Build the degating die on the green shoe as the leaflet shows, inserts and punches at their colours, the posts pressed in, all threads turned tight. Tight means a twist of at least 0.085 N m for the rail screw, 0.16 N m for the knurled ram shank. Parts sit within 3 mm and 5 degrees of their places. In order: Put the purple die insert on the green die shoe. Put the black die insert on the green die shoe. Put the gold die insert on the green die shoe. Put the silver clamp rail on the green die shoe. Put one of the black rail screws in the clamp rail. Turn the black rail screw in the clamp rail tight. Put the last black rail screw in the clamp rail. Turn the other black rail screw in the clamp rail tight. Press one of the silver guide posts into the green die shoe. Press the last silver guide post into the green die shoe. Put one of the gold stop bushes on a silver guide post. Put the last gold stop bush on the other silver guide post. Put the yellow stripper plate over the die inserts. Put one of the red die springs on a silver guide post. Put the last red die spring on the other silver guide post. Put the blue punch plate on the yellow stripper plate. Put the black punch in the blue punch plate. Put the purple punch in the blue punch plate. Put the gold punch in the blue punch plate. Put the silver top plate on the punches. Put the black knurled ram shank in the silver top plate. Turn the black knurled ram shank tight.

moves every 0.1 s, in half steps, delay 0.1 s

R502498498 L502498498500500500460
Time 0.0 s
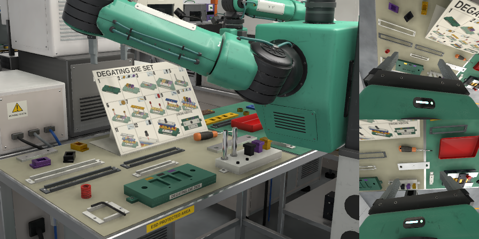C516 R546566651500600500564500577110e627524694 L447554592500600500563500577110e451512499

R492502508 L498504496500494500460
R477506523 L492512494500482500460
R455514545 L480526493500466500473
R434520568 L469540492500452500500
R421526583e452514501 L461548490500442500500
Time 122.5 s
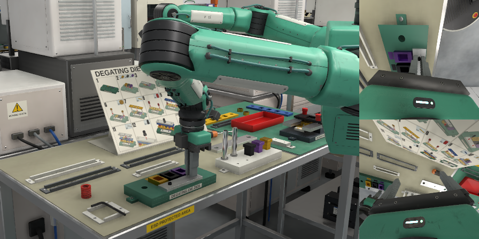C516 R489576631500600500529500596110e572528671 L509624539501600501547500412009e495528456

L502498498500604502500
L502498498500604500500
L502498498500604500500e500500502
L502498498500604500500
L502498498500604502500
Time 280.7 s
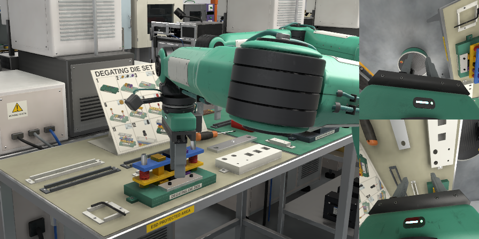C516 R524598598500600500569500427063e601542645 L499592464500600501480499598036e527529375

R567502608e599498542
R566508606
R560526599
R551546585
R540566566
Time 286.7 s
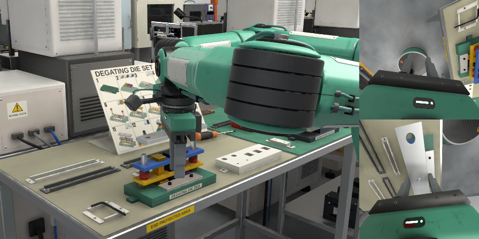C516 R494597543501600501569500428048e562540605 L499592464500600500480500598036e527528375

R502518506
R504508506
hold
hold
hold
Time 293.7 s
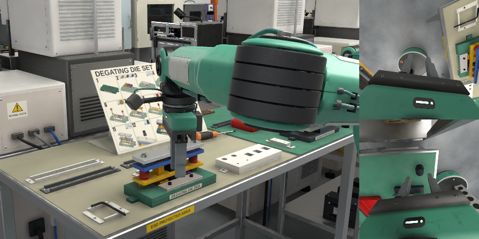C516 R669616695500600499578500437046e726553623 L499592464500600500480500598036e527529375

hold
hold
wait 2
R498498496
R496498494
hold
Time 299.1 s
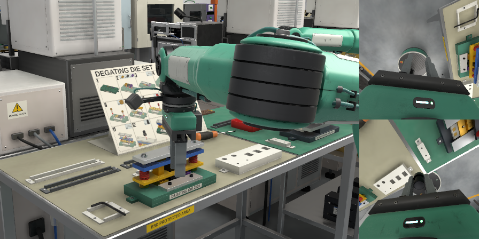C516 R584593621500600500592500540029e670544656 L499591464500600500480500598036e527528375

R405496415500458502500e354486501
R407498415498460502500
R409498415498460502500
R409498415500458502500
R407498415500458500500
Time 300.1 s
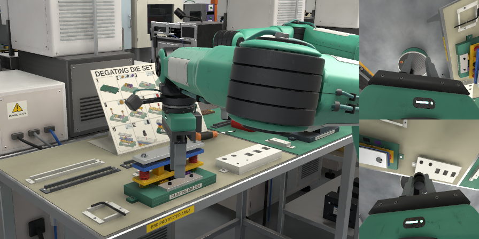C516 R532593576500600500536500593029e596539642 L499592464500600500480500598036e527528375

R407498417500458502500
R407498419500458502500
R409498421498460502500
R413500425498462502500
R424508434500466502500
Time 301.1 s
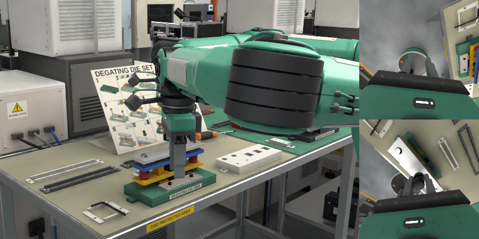C516 R492598541500600501477499597029e561543603 L499592463500600500480500598036e527528375

R502504502
hold
hold
hold
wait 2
R504498504
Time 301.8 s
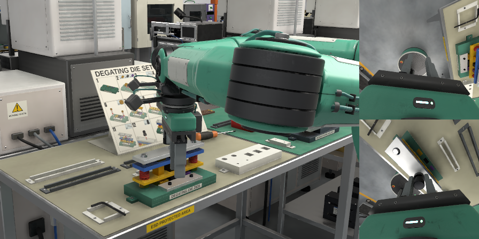C516 R492600541499600500477499597029e561544603 L499592464500600500480500598036e527528375

R506498506
hold
R504496502
hold
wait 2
R504502500
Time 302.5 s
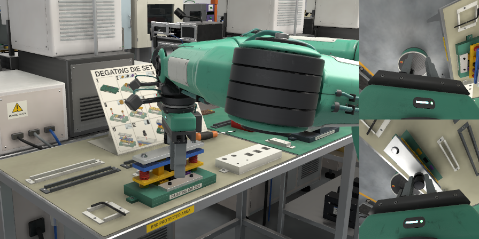C516 R492600542499600500477499597029e561544604 L499592464500600500480500598036e527528375

R504506500
R504508500
R504508500
R504508500
R502506502
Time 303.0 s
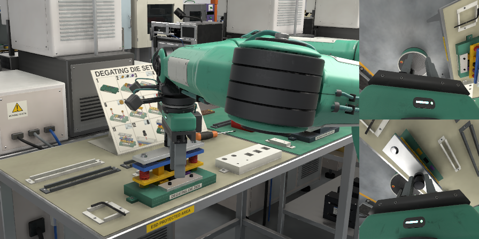C516 R493603542500600500477499597029e561545604 L499592464500600500480500598036e527528375

R504496502
R502496502
hold
hold
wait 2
R502496500498506502500
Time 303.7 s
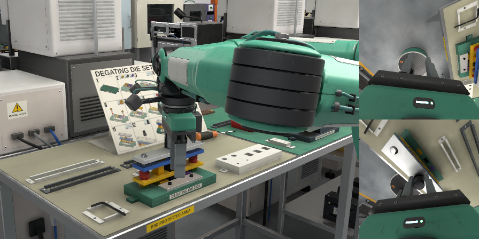C516 R493603542500600500477500597029e561546604 L499592464500600500480500598036e527528375

R502496502498542502500
R502496502500582500500
R502498502500602500500
R504498502500604500500
R504498502498604500500
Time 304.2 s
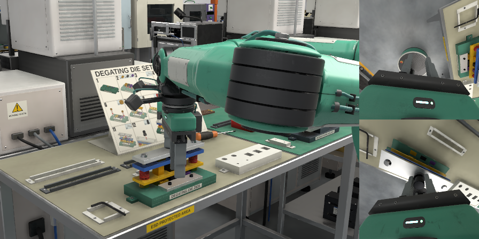C516 R493603542499600500528500596029e562546604 L499592464500600500480500598036e527528375

R504498502498604500500
R504498502498604500500
R504498500498604500500
R504498500500604500500
R504498500500604500500
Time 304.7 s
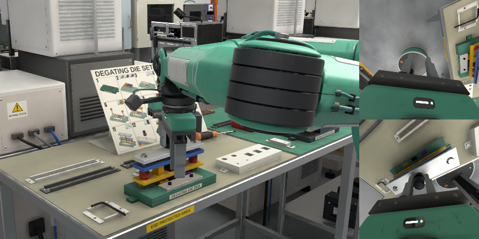C516 R493603542499600500595501530029e562546604 L499592464500600500480500598036e527528375

R504498502498606500500
R504498502498606500500
R504498500500604500500
R504498500500604500500
R504498500500606500500
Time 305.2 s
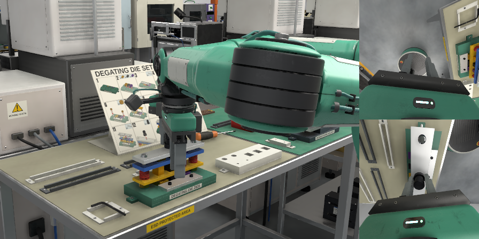C516 R493603542499600500578501438029e562546605 L499592464500600500480500598036e527528375

R504496500500606500500
R504496500498604500500
R502496500498604500500
R502496500498604500500
R504496500498604500500
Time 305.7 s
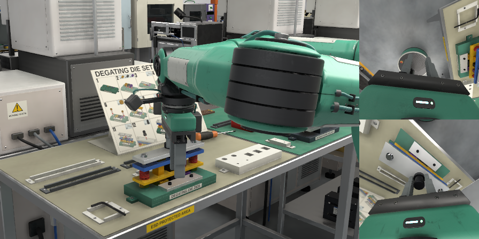C516 R493603542499600500492500400029e562545605 L499592464500600500480500598036e527528375

R502498500498604500500
R502498500498604500500
R502498500498604500500
R502498500498604500500
R502498500498604500500
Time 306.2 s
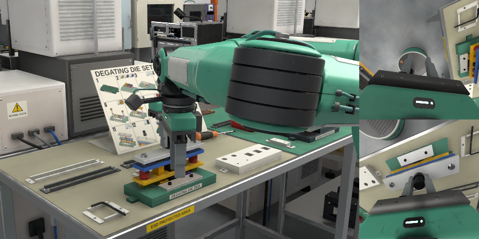C516 R493603541499600501413499451029e561545604 L499592464500600500480500598036e527528375

R502498500498606500500
R502498500498606500500
R502498500498598500500
R502496500498560500500
R502496500498522500500
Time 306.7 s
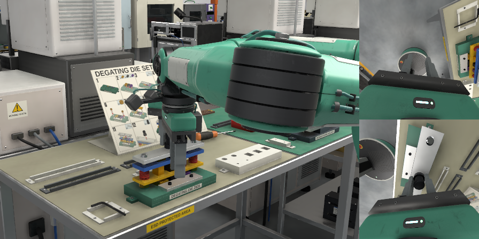C516 R493604541499600500410499544029e561545604 L499592464500600500480500598036e527528375

hold
hold
R504498502500488500510
R504498502500470500506
R504498502500438502500
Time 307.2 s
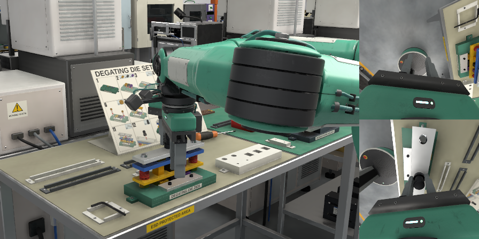C516 R493604541499600500413499550035e561545604 L499592464500600500480500598036e527528375

R502498502500408502500
R502498502500394500500
R502498500500390500500
R504498500500390500500
R504498502500390500500
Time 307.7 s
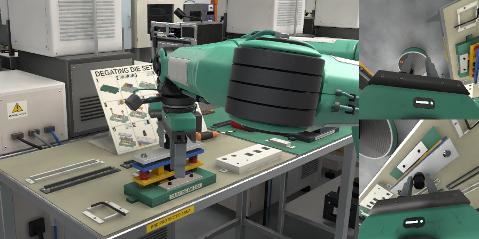C516 R493603542499600500404499471035e562545604 L499592464500600500480500598036e527528375

R502498502500390502500
R502498502500390502500
R502498500500390500500
R502498500500392500500
R502498500500390502500
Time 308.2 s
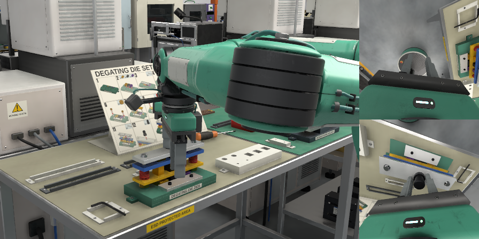C516 R493603542499600500476500403035e562546604 L499592464500600500480500598036e527528375

R504498502500390502500
R504498502500390500500
R502498500500390500500
R502498500500390500500
R504498502500392500500
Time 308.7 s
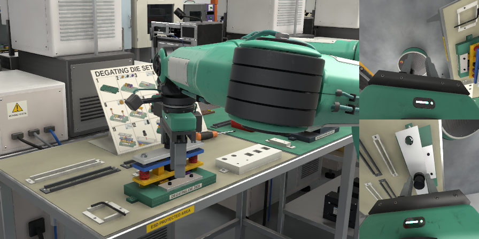C516 R493603542499600500571501430035e562546604 L499592464500600500480500598036e527528375

R504498502500392500500
R502498502500390502500
R502498500500390502500
R502498500500390500500
R504498500500390500500
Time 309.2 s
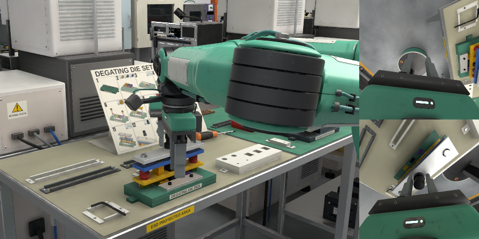C516 R493603542499600500597501524035e562546605 L499592464500600500480500598036e527528375

R504498502500390500500
R502498502500390500500
R502498500500396500500
R504498500500426500500
R504498502500458500465
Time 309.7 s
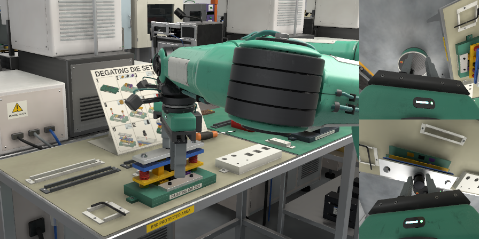C516 R493603542499600500530500595035e562547604 L499592464500600500480500598036e527528375

R502498502500480502500
hold
R502498502500500500500
hold
hold
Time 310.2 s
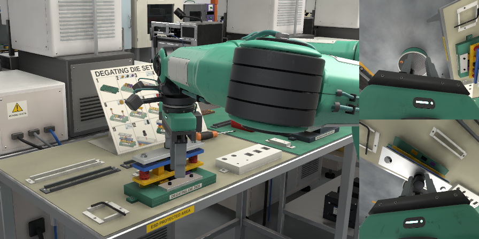C516 R493603542499600500510500599031e562547604 L499592464500600500480500598036e527528375

R502498500500544500500
R502500500500588500500
R502500500500606500500
R502500502500606500500
R502500502500606500500
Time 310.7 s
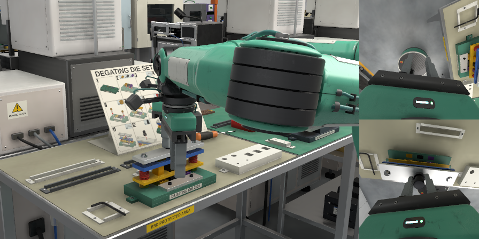C516 R493603542499600500559501581031e562547604 L499592464500600500480500598036e527528375

R502500502500606500500
R502500502500604500500
R502500502500604500500
R504500502498606500500
R504500502498606500500e500496498
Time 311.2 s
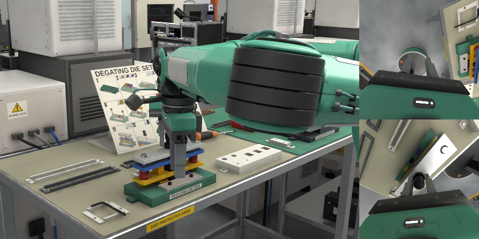C516 R493603542499600500600501495031e561547604 L499592464500600500480500598036e527528375

R504500502500606500500
R504500502500606498500
R504500502500606498500
R504500502500606498500
R504500500500604500500
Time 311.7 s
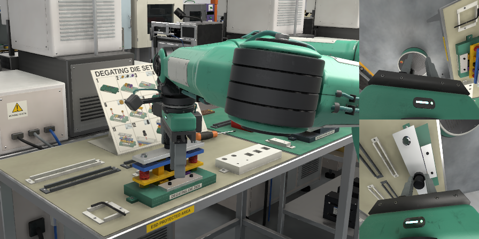C516 R493604542499600500550500414031e562546604 L499592464500600500480500598036e527528375

R504500500498604500500
R504500502498606500500
R504500502498606498500
R504498500498606498500
R504498500498606500500
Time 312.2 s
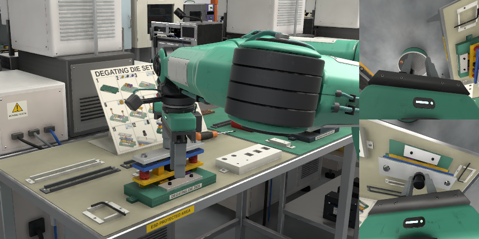C516 R493604542499600500455500411031e562545604 L499592464500600500480500598036e527528375

R504498500500606500500
R504498500500606500500
R504498500498606500500
R502498500498606500500
R502498500500606500500
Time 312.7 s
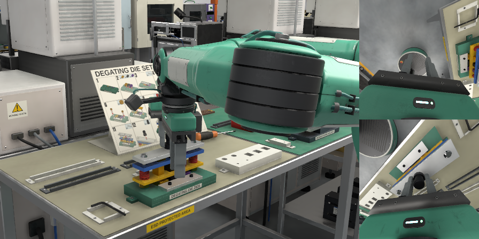C516 R493604542499600500401499489031e562545604 L499592464500600500480500598036e527529375

R502498500500598500500
R502498500500562500500
hold
hold
hold
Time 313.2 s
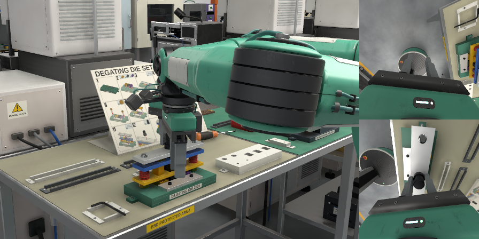C516 R493604542499600500415499553031e562545604 L499592464500600500480500598036e527529375

R502498500498488500510
R502498500498470500504
R502498500500438500500
R504498502500408502500
R504498502500392502500
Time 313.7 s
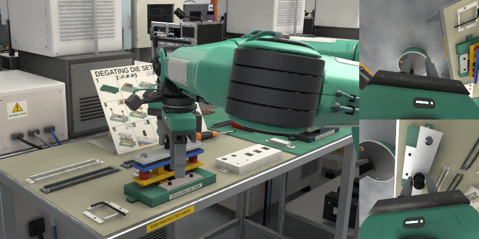C516 R493604541499600500405500531035e561545604 L499592464500600500480500598036e527529375

R502498502500390500500
R502498500500392500500
R502498500500390502500
R504498502500390502500
R504498502500392502500
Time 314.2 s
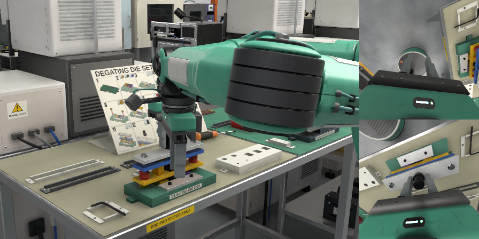C516 R493604541499600500424499435035e562546604 L499592464500600500480500598036e527529375

R502498502500392502500
R502498502500390502500
R502498500500390500500
R502498500500390500500
R504498500500390502500
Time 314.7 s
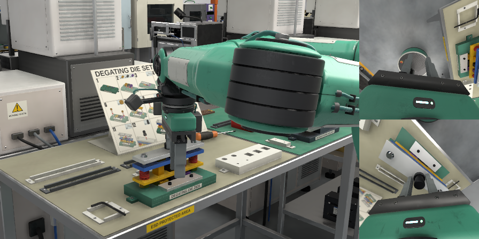C516 R493604542499600500516500401035e562546604 L499592464500600500480500598036e527529375

R504498502500390502500
R502498502500390502500
R502498502500392500500
R502498500500390500500
R502498500500390502500
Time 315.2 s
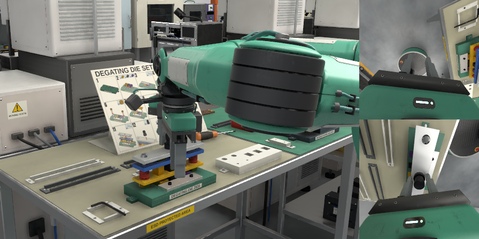C516 R493604542499600500593501463035e562546604 L499592464500600500480500598036e527529375

R504498502500390502500
R504498502500390500500
R504498500500392500500
R502500500500390500500
R502498502500390502500
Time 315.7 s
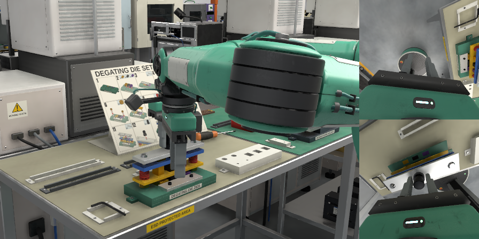C516 R493604542499600500580501561035e562547604 L499592464500600500480500598036e527529375

R502498502500396502500
R504498502500424500500
R504498500500458500465
R502498500500482500500
hold
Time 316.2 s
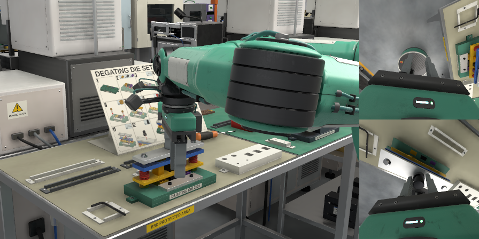C516 R493604542499600499514501599030e562547605 L499592464500600500480500598036e527529375

hold
hold
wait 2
R502498500500544500500
R502498500500588500500
R502498500500604500500
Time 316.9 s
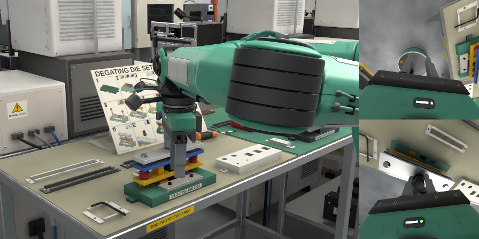C516 R493604542499600499533501594029e562547604 L499592464500600500480500598036e527529375

R502498502500604500500
R502498502500606500500
R502498502500606500500
R502498502500606500500
R502498502500606498500
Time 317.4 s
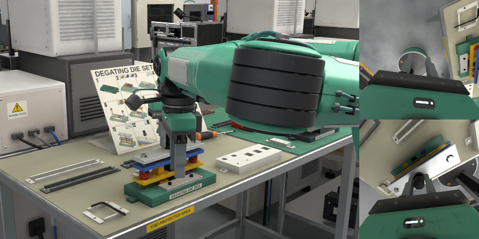C516 R493604542499600500597501524029e562547605 L499592464500600500480500598036e527529375

R504498502500604498500
R504498500500604500500
R504498500500606500500e500494498
R504498500498606500500
R504498502498606498500
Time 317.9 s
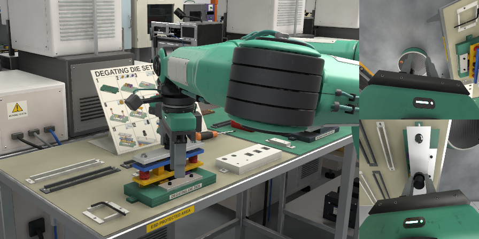C516 R493604542499600500573501432029e562546604 L499591464500600500480500598036e527528375

R504498502498606498500
R504498500500606500500
R504498500500606500500
R504498500498606500500
R504498500498606498500
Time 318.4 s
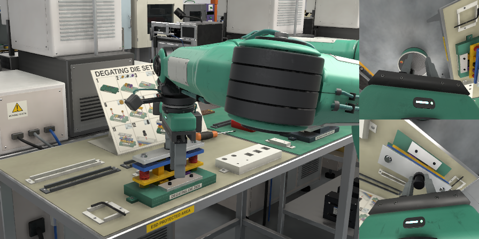C516 R493604542499600501483501401029e562546604 L499592464500600500480500598036e527528375

R504498500498604500500
R504498500498604500500
R502498500498606500500
R502498500498606500500
R502498500498606500500
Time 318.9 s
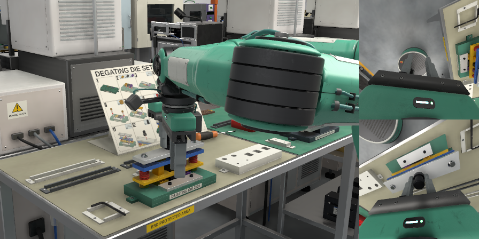C516 R493604542499600501408500460029e561546604 L499592464500600500480500598036e527528375

R502498500498606500500
R502498500498606500500
R502498500498598500500
R502498500498562500500
hold
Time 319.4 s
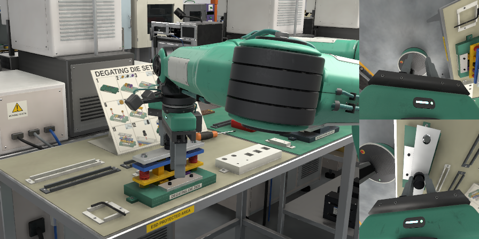C516 R493604542500600500413500549029e561546604 L499592464500600500480500598036e527528375

hold
hold
R502498500500488502510
R502498500500470502506
R502498500498438500500
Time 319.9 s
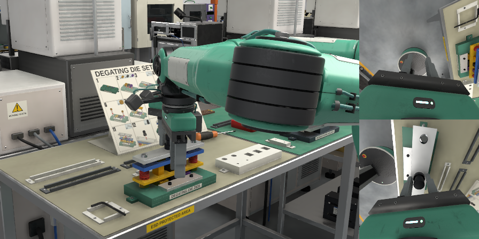C516 R493604541499600501412499547039e561546604 L499592464500600500480500598036e527528375

R504498502498408500500
R504498504500394502500
R502498502500392502500
R502498500500390500500
R504498500500390500500
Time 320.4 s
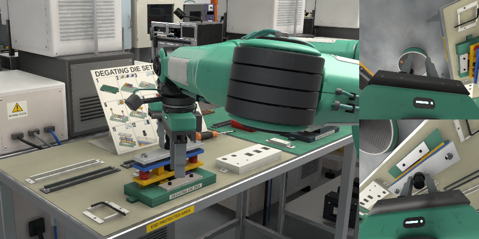C516 R493604542499600500408499462035e562546605 L499592464500600500480500598036e527528375

R504498500500390502500
R502498502500392502500
R502498502500392502500
R502498500500392502500
R502498500500390500500
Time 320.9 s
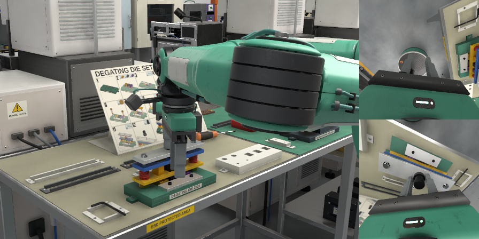C516 R493604542499600500485500401035e562546605 L499592464500600500480500598036e527528375

R504498500500390500500
R504498502500392502500
R502498502500392502500
R502498502500390500500
R504498500500390500500
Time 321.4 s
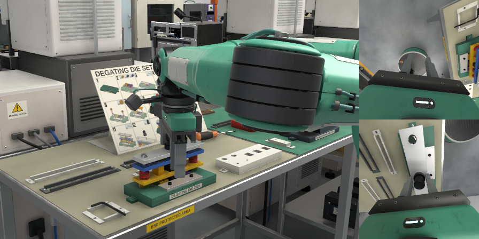C516 R493604542499600500577501436035e562547605 L499592464500600500480500598036e527528375

R502498500500390502500
R502498502500392502500
R504498502500392500500
R504498500500392500500
R502498500500390500500
